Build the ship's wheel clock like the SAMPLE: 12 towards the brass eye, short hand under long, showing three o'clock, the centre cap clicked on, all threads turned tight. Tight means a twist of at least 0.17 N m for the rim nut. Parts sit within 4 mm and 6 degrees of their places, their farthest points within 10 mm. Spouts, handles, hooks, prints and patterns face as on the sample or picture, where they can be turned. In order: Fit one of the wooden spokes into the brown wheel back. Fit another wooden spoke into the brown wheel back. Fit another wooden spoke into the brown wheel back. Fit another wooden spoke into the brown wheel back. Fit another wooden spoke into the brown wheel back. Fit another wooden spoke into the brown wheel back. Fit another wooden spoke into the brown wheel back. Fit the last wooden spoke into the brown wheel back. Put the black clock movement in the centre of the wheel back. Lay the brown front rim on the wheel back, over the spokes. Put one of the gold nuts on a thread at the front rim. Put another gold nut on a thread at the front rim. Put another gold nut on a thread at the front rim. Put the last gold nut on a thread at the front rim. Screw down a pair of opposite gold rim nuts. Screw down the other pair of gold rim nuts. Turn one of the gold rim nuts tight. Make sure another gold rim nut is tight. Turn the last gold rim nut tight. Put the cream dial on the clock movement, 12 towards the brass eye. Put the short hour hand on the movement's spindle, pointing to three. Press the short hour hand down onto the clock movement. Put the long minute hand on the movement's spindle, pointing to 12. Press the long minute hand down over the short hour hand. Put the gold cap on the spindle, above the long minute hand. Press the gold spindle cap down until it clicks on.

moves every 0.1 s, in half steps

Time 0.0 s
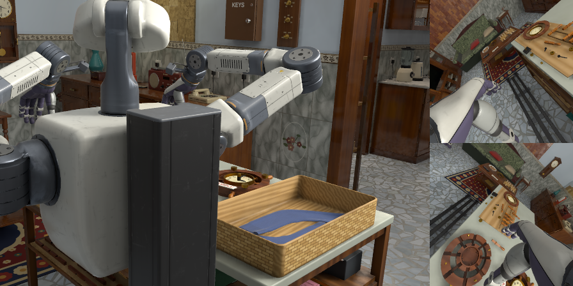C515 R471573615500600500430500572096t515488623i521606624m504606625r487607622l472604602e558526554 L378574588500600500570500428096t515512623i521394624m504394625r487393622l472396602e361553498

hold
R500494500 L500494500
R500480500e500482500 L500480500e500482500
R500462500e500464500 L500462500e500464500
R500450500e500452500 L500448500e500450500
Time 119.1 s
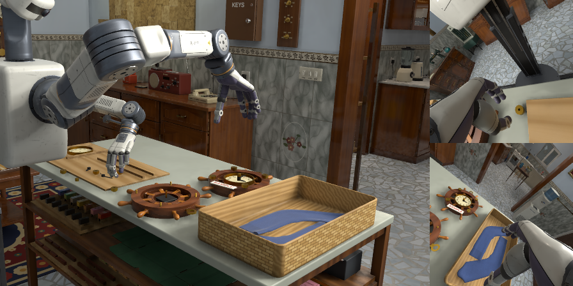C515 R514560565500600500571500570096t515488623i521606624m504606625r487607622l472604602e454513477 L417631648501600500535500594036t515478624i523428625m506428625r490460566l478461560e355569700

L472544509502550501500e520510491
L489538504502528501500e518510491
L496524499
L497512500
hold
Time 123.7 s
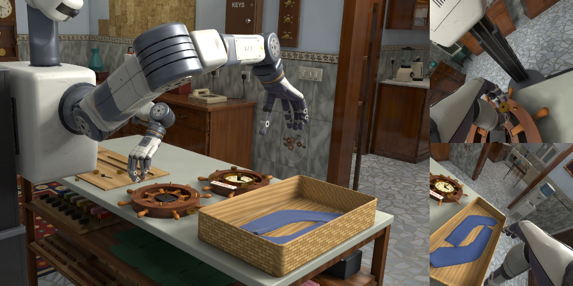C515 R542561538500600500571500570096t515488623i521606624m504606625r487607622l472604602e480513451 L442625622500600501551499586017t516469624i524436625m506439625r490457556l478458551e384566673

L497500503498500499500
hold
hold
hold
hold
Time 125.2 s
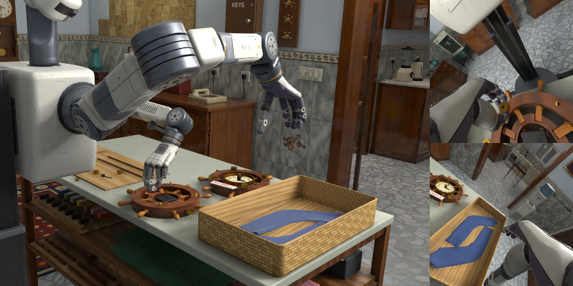C515 R541561539500600500571500570096t515488623i521606624m504606625r487607622l472604602e480513451 L457625601498600501551500586017t516469624i524436625m506439625r490457556l478458551e407568660

L529508464t501489497i499506498m500506497
L511514486
L501512498m500505498
hold
hold
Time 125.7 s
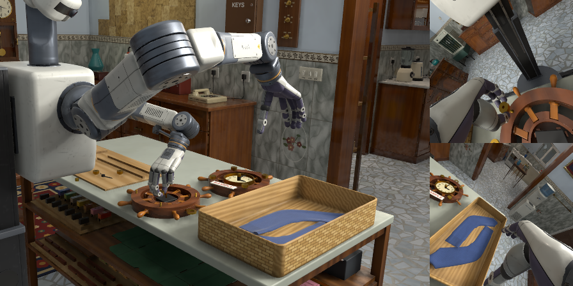C515 R541560539500600500571500570096t515488623i521606624m504606625r487607622l472604602e480513451 L463627595498600501551500586017t516469624i524436625m506440625r490457556l478458551e412569656

hold
L500508500
L501518498t501491498i499505499m500504499
L501524498t501492498i499504499
L502522501
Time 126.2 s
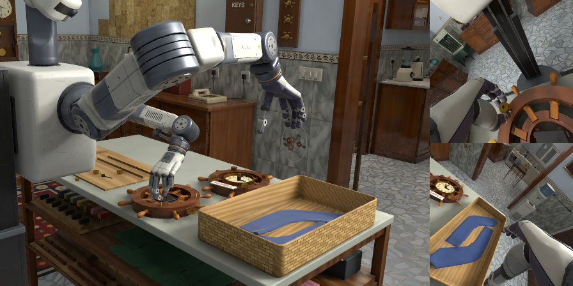C515 R541560539500600500571500570096t515488623i521606624m504606625r487607622l472604602e480513451 L463631595498600501551500586017t516469624i524436625m506439625r490457556l478458551e412571656

L502516501i499505499
L500512500
L500508500
L500508500
hold
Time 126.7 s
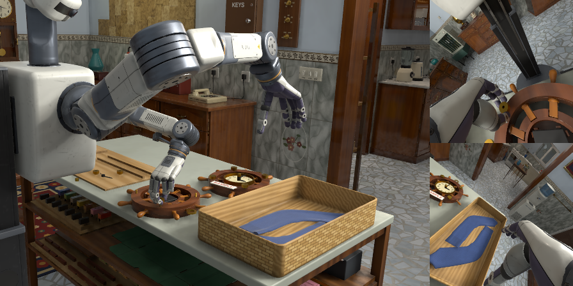C515 R541560539500600500571500570096t515488623i521606624m504606625r487607622l472604602e480513451 L463633595498600501551500586017t516469624i523436625m506439625r490457556l478458551e412573655

hold
hold
L500502500t500489497i499506498m500505497
L500506500t501481494i499510497m500509496r500500501l500500501
L500508500t501476491i498512496m500511495
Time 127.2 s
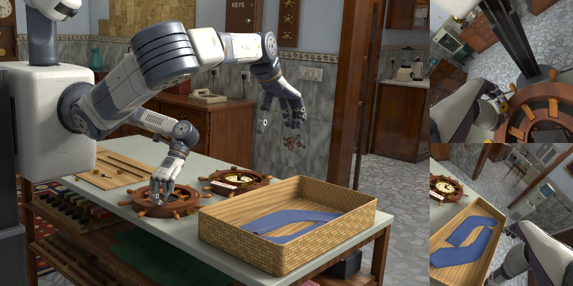C515 R541560539500600500571500570096t515488623i521606624m504606625r487607622l472604602e480513451 L463634595498600501551500586016t516469624i524436625m506440625r490457556l478458551e412573655

L500506500t501482494i499509497m500508496
Lt500494499i499503499m500503499r500500499l500500499
Lt500502500i500499500m500499500
Lt500504500i500497500m500497500
Lt500505500i500495500m500495500
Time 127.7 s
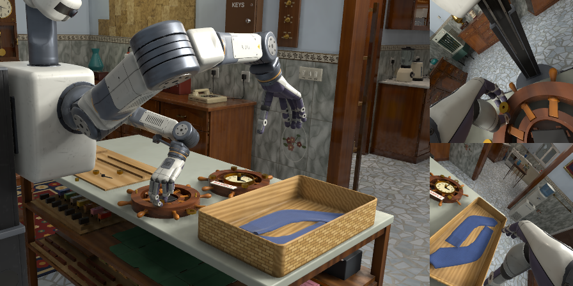C515 R541560539500600500571500570096t515488623i521606624m504606625r487607622l472604602e480513451 L463635595498600501551500586022t515472624i524434625m506437625r490457556l478458551e412574655

Lt500506500i500493500m500490500r500500503l500500503
Li500497500m500493500r500501504l501502505
Lr500502507l501503505
Lr500501504l501502504
Lr500499503l500500503
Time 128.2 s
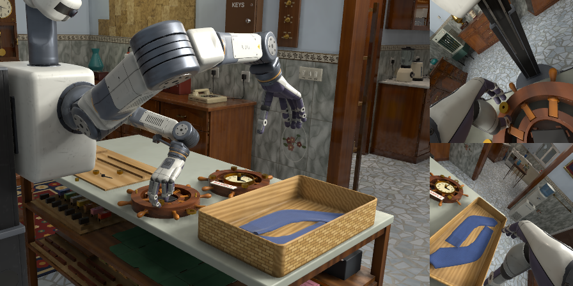C515 R541560539500600500571500570096t515488623i521606624m504606625r487607622l472604602e480513451 L463635595498600501551500586033t515477624i524430625m506430625r490459562l478461556e412574655

L500498500t500502500i500498500m500498500r500500502l500500502
L500484500l500500502
L497470507r500500502
L481466539500492500500r500500502l501500501e470476535
L461474577500482500500r500501501e433476561
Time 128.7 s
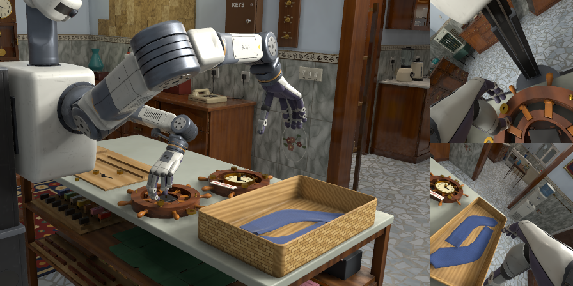C515 R541561539500600500571500570096t515488623i521606624m504606625r487607622l472604602e480513451 L461630599498600501548500588036t515479624i524428625m506428625r490459565l479461559e410571657

L446486605500474500500r500501501e401482575
L438494615498474499500e391490569
L437500616498474499500e385492559
L439500618500474500500e386490549
L441500617500474500500e392488539
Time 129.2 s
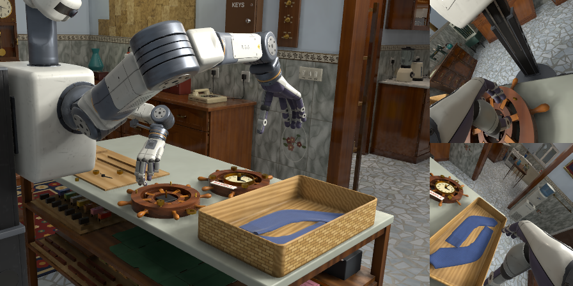C515 R541560539500600500571500570096t515488623i521606624m504606625r487607622l472604602e480513451 L445628628500600500527500596036t515479624i524428625m506428625r490460566l479461560e383568673

L440500616500474500500e398490528
L439502618500474500500e398490521
L440500616500474500500e405490513
L440500619500474500500e416484509
L441500617500474500500
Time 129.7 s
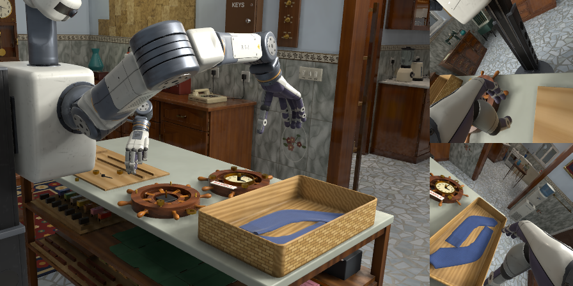C515 R541560539500600500571500570096t515488623i521606624m504606625r487607622l472604602e480513451 L430628656500600499504501600036t515479624i524428625m506428625r490460566l479461560e358565678

L441500617502474501500
L439500618502474501500
L439500618501474498500
L441504612501474498500e461492497
L453520590500478500500e477496497
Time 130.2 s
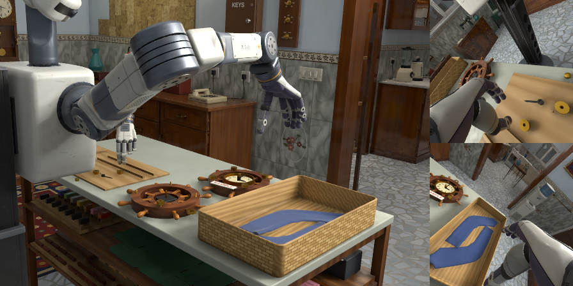C515 R541560539500600500571500570096t515488623i521606624m504606625r487607622l472604602e480513451 L414629685501600500481500598036t515479624i524428625m506428625r490460566l479461560e343563677

L467534563502482501500
L484538533502490501500
L496526512
L502514501
hold
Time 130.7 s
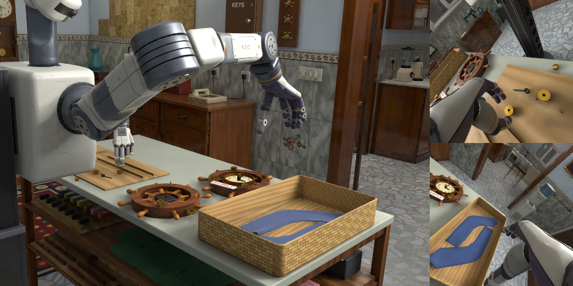C515 R541560539500600500571500570096t515488623i521606624m504606625r487607622l472604602e480513451 L411635691500600500475500597036t515479624i524428625m506428625r490460566l479461560e343565676

hold
hold
L501506498
L503516500500498500500
L503528500
L502532501t500495500i500504500m500505500
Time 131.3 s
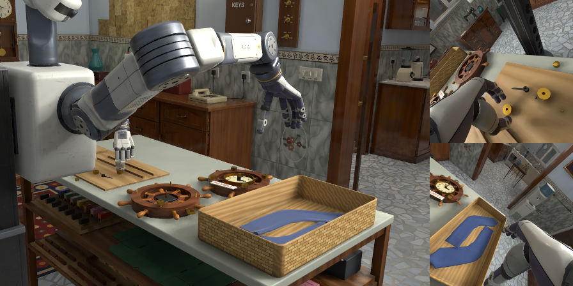C515 R541560539500600500571500570096t515488623i521606624m504606625r487607622l472604602e480513451 L411639691500600500475500597036t515478624i524428625m506428625r490460566l479461560e343566676

L500528500
L500520500t500495500i500504500m500505500
L500510500t500496500i500504500m500505500
Lt500496500i500504500m500505500
Lt500496500i500504500m500505500
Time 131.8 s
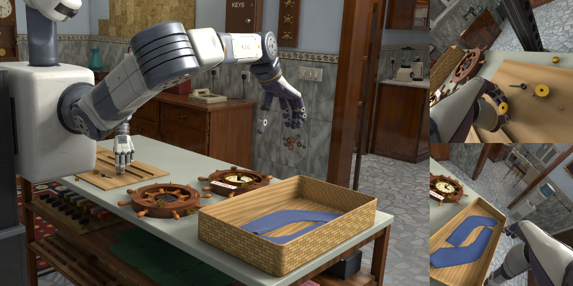C515 R541560539500600500571500570096t515488623i521606624m504606625r487607622l472604602e480513451 L411643691500600500475500597021t516471624i524435625m506436625r490460566l479461560e344568676

Lt500496500i500504500m500505500
Lt499501500i500504500m500499500
Li500504500
Lt500494499i500501500m500503499
Lt501487497i499502499m500507498r500500498l500500498
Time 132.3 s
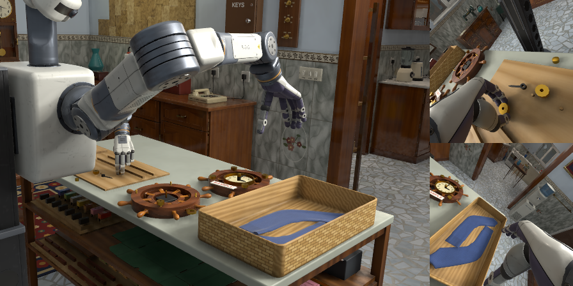C515 R541560539500600500571500570096t515488623i521606624m504606625r487607622l472604602e480513451 L411643691500600500475500597019t515471625i524438626m506437626r490460566l479461559e344568676

Lt501489497i499501499m500506498r500500497
L500494500t501490497i499503499m500506498l501500497
L500480500t501490497i500504498r500500497
L509456492r500500497l501499497
L524432476500496500500m500507497e492472504
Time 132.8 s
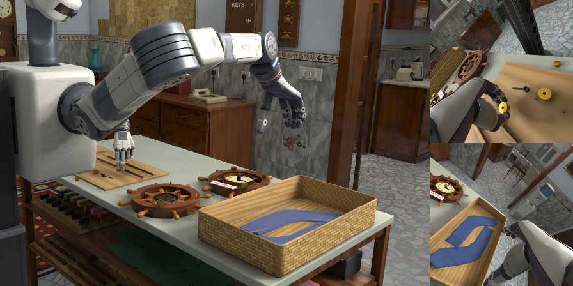C515 R541560539500600500571500570096t515488623i521606624m504606625r487607622l472604602e480513451 L412637690500600500475500597017t516469624i524438625m506437626r491460561l479460555e344567676

L549430452499492502500t500489497i499504499r500500497l500500498e502472504
L572452430499492502500l500500498e522484505
L587474414499492502500r499499497l500500498e537498505
L594488409500492500500i499505499l500499498e550502505
L594494409498490499500t501488497m500508497e557508502
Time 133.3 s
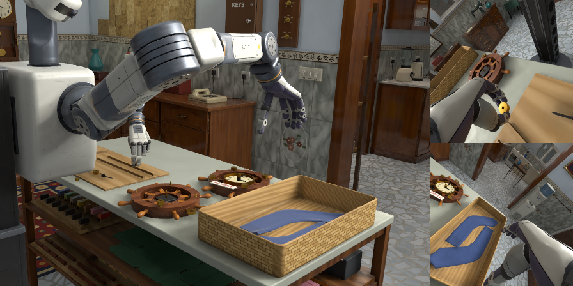C515 R541561539500600500571500570096t515488623i521606624m504606625r487607622l472604602e480513451 L432628672499600500468500595017t516469624i524438625m506437625r490459557l479460552e350564677

L595496407498490499500t501487496r500499499l500499499e568504501
L594496409498490499500t501486496i499506499m500509497r500499499
L593494410500492500500r500499499l500499499
L594494409500492500500r500499499
L595494407500492500500m499509496r500499499e587504485
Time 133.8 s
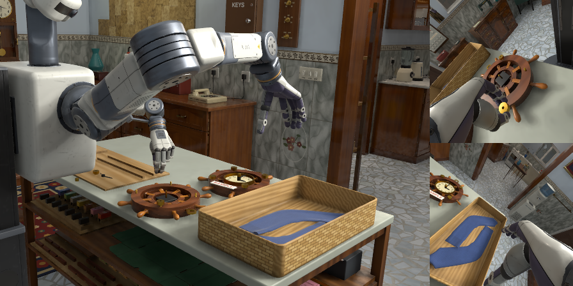C515 R541560539500600500571500570096t515488623i521606624m504606625r487607622l472604602e480513451 L456627649499600500460500592017t516469624i524438625m507437626r490458556l478458551e368565677

L595494407498490499500e590500480
L593494410498490499500e590500475
L594494409500492500500e593500467
L594496409500492500500e597500460
L586496415500492500500e588498458
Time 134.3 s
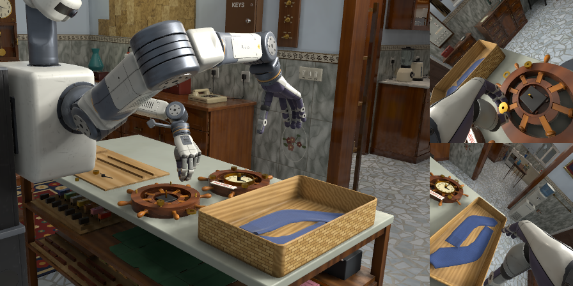C515 R541560539500600500571500570096t515488623i521606624m504606625r487607622l472604602e480513451 L480626627498600499454500589017t516469624i524438625m506438625r490457556l478458551e392565670

L575496427498492499500e574498459
L550500451
L524510476
L507514495
hold
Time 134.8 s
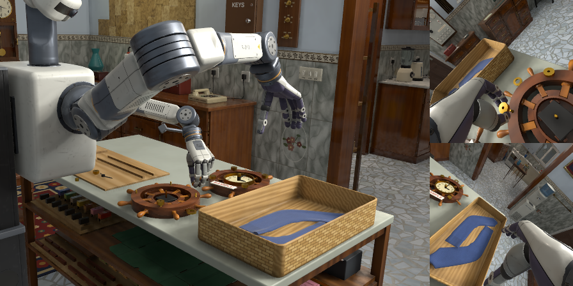C515 R541560539500600500571500570096t515488623i521606624m504606625r487607622l472604602e480513451 L489627619499600498451501587017t516469624i524438625m506438625r490457556l478458551e403566664

hold
hold
L500508497
L501518496
L501524496
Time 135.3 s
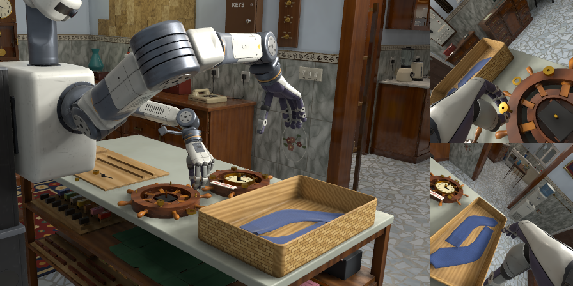C515 R541560539500600500571500570096t515488623i521606624m504606625r487607622l472604602e480513451 L489629618499600498451501587017t516469624i524438625m506438625r490457556l478458551e403567663

L501522498
L500518500
L500512500
L500508500
L502508501
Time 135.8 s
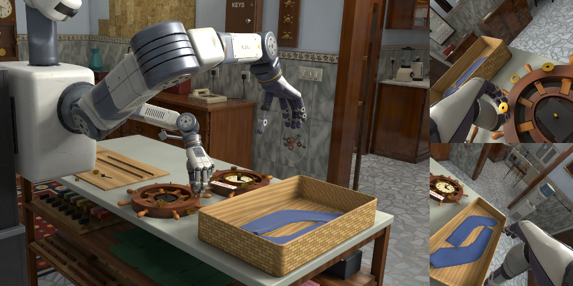C515 R541560539500600500571500570096t515488623i521606624m504606625r487607622l472604602e480513451 L489633618499600498451501587017t516469624i524438625m506438625r490457556l478458551e404570662

hold
hold
hold
L500502500t500483495i499507497m500510496
L500504500t502472489i498513495m499515493r500500501l500500501
L500508500t503466485i497516493m499518491
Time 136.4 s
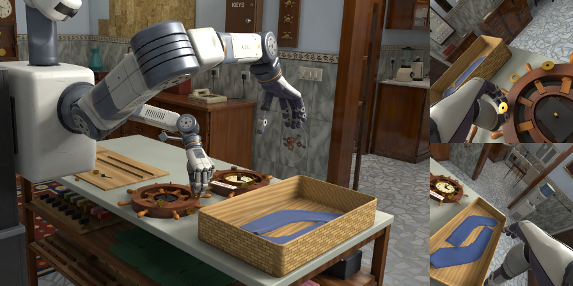C515 R541560539500600500571500570096t515488623i521606624m504606625r487607622l472604602e480513451 L489634618499600498451501587016t516469624i524439625m506438625r490457556l478458551e404571662

L500508500t502474490i498512496m500514494
Lt501491498i499504499m501503499r500500499l500500499
Lt500502500i500499500m501497501
Lt500504500i500497500m500495500
Lt500505500i500495500m500494500
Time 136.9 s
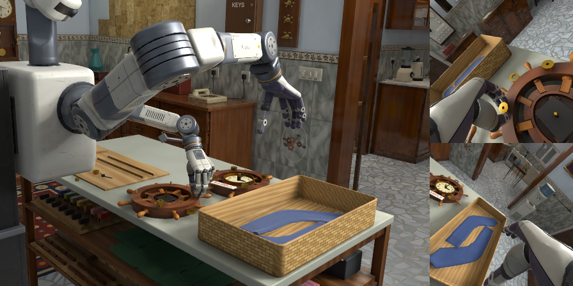C515 R541560539500600500571500570096t515488623i521606624m504606625r487607622l472604602e480513451 L489635618499600498451501587020t516471624i524437625m506437625r490458556l478458551e404571662

Lt499507500i500492500m500491500r500500503l500500503
Lt499504500i500494500m501494500r500501504l500501504
Li500497500m501498500r500502507l501502506
Lr500501504l501501503
L500498500r500500504
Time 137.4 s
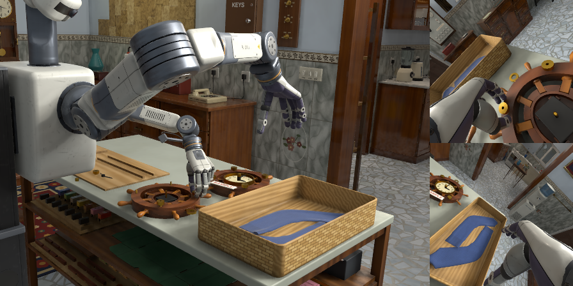C515 R541560539500600500571500570096t515488623i521606624m504606625r487607622l472604602e480513451 L489635618499600498451501587033t515477624i524430625m507430625r490459562l478460556e404571662

L500496500t500502500i500498500m500498500r500500502l500500502
L500482500r500500502
L493468505r500500502
L463466527500504500500l500500501e466474529
L430474552500510500500e432478546
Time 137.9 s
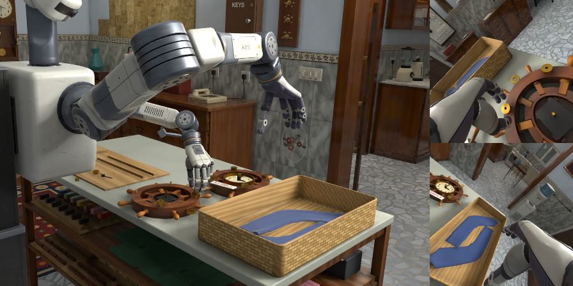C515 R541561539500600500571500570096t515488623i521606624m504606625r487607622l472604602e480513451 L487630619499600498452501588036t515479624i524428625m507428625r490459565l478460558e401568664

L403486573500514500500r500501501l501501501e413490551
L393494578500516500500e400494548
L390500579500516500500e398496541
L393502575500516500500e400498532
L393502578502516501500e400498525
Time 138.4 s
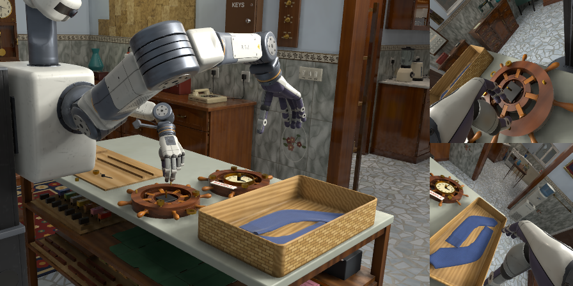C515 R541560539500600500571500570096t515488623i521606624m504606625r487607622l472604602e480513451 L461628638500600499464501593037t515479624i524428625m507428625r490460566l479461559e377566675

L393502578502516501500e405494519
L393500578500516500500e405492513
L393500578500516500500e411488508
L392500580500516500500e415486503
L392502577502516501500
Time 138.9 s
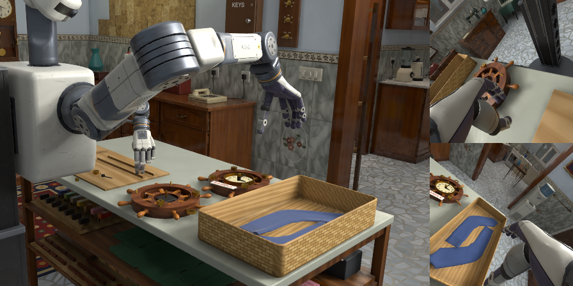C515 R541560539500600500571500570096t515488623i521606624m504606625r487607622l472604602e480513451 L434628657501600500477500597037t515479624i524428625m507428625r490460566l479461559e353564678

L392502577502516501500
L390502579502516501500
L392500580500516500500
L393500578499516502500e440486488
L395500580500516500500e452484490
